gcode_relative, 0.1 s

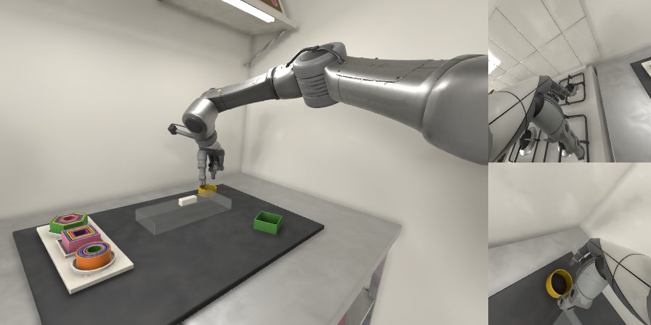R 625 -727 67, -1 0 -100, 0 -100 0, 46, tips 12 8 134, 16 94 135, 7 47 80, -11 43 71. L 674 0 254, 0 0 -100, -100 0 0, 104, tips 9 10 133, 25 -112 135, 7 -113 135, -11 -113 131. Base. Camera 291 8 320, 28 -93 -23, -95 -30 9

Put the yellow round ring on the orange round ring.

T1 G91 G1 X-0.6 Y0.5 Z-4.9
